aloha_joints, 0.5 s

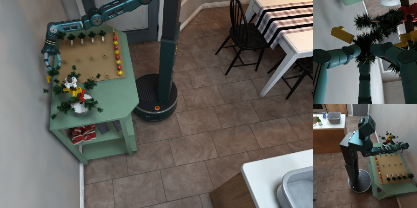R joints -38 71 25 21 -62 -111, 532 547 1054, -34 80 -50, -80 4 60, 19, tips 0 -17 152, 16 9 152, -16 9 153. Torso joints 665. Base. Camera -280 1257 2048, 10 -52 -85, -97 -23 2
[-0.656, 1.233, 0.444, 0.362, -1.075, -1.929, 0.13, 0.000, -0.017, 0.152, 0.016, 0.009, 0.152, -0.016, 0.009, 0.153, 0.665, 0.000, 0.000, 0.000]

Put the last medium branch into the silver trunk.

[-0.811, 1.317, 0.484, 0.102, -0.991, -2.317, 0.03, 0.000, -0.006, 0.146, -0.002, 0.001, 0.142, 0.003, 0.001, 0.143, 0.664, 0.000, 0.000, 0.000]
